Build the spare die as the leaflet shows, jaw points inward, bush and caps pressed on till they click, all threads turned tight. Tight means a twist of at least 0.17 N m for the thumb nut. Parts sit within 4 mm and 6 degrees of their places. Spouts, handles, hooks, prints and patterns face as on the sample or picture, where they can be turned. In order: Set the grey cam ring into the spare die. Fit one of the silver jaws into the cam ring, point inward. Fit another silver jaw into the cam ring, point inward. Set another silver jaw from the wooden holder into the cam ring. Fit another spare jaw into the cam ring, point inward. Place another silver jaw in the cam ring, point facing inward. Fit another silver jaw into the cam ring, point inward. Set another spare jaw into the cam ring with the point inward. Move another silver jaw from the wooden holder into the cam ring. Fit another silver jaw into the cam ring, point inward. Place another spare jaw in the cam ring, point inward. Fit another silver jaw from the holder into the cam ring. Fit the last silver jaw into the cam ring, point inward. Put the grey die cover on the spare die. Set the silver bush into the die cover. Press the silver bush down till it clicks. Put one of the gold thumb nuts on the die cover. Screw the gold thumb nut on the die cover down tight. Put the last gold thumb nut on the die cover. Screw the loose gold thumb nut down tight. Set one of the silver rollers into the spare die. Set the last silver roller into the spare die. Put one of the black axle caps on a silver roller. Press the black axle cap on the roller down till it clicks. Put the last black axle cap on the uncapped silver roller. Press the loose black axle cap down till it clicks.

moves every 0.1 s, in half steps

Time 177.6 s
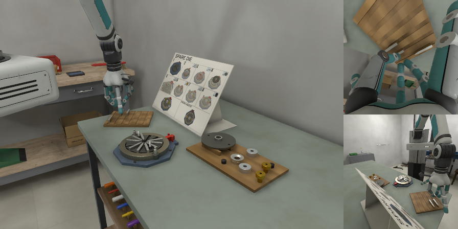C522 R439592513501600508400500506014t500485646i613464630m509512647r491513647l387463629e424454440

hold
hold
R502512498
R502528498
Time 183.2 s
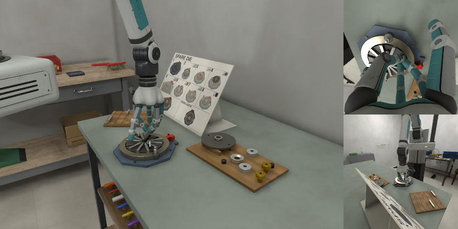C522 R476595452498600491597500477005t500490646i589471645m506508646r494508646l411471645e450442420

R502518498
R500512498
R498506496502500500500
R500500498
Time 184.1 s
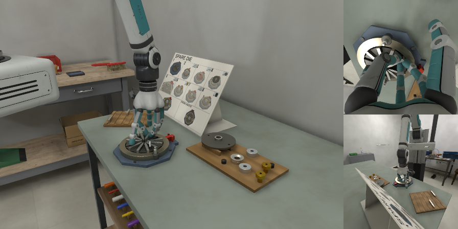C522 R476598452498600491597500477005t500489646i589471645m506509646r493508646l411471645e451444421

hold
Rt500499499m500501499r500501499
Rm501501499r499501499
Rt500499500m501501500
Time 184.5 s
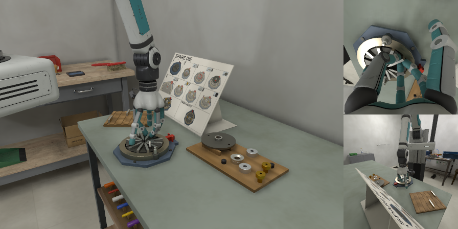C522 R476598452498600491597500477009t500487646i589471645m507510646r492510646l411471645e451444421

Rt500499500r499501500
R498496498
R494486501i508497496l492498496
R485476511t500499500i513496493m501501500r500501500l487496492
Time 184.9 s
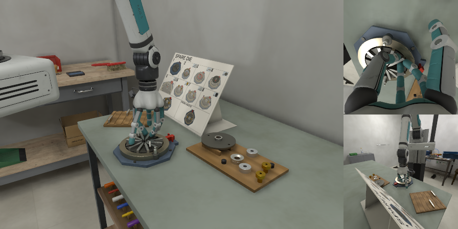C522 R476597452498600491597500477011t500487646i590471644m508511646r492511646l410471645e450443421

R463472531500498500500i513496492l487496492
R441474553502496500500i513496491r500501501l487496491
R428484566502492500500t500499501i511496492l488496491
R424494570502490500500i510496492l490497492
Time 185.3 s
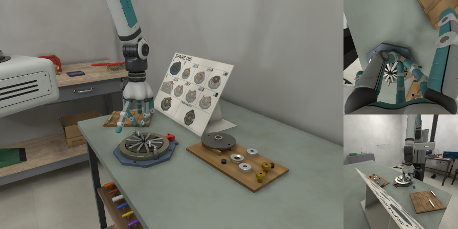C522 R465592463499600492598500481013t500486646i607466634m509512646r491512647l394466635e442440425

R424498570504490500500i506498495
R424498568504490500500l497499497
R424498570504490500500i502499498
R424498570506490501500
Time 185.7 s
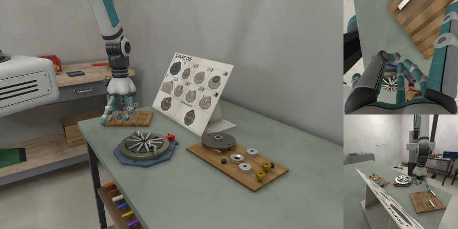C522 R450592477500600493599499487013t500485647i611464631m509512646r491512647l388464630e431443431

R424502568504490500500
R428508564504492500500i501500499
R446514548
R468518527
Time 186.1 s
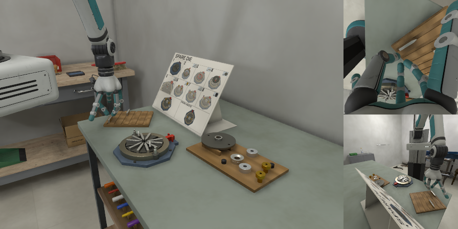C522 R433594493501600496600499494013t500485647i612464630m509512646r491512647l387464629e422448437

R487512511i502500498
hold
Ri503499497
R500498496
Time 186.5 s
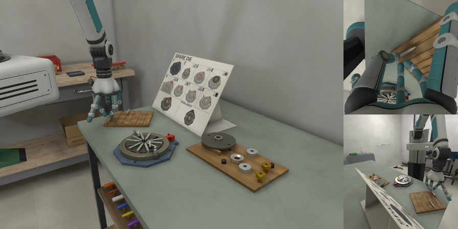C522 R431596495500600496600500494013t500485647i611464631m509512646r491512647l387464629e421450439

R500502498
R500514498i502499498
R500524498
R500524498
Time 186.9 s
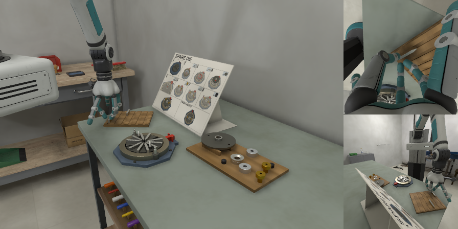C522 R431599495500600496600500494013t500485647i613463630m509512646r491512647l387464629e421452440

R500516498
hold
R500500496
hold
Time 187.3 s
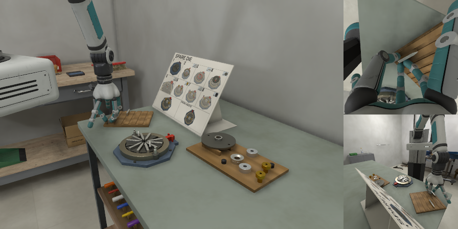C522 R431602495500600497600500494013t500485647i613463629m509512646r491512647l387464629e421454441

hold
Rt500502500r501498500
Rt500506500m498497501r503495500
hold
Rt500506499m497496500r504495499
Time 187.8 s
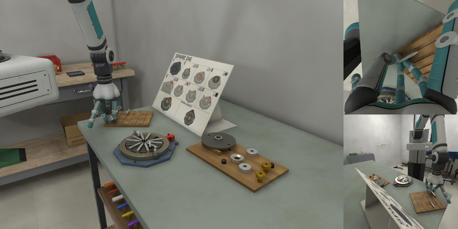C522 R431602495500600497600500494008t500489648i613463629m508510647r493509648l387464629e421454441

Rt500501499m496495499r501499499
Rt500502498m498497499r502497498
Rt500507496i499500501m496495497r505494496l501500501
Rt500513493i496501504m494493494r508491494l506502505
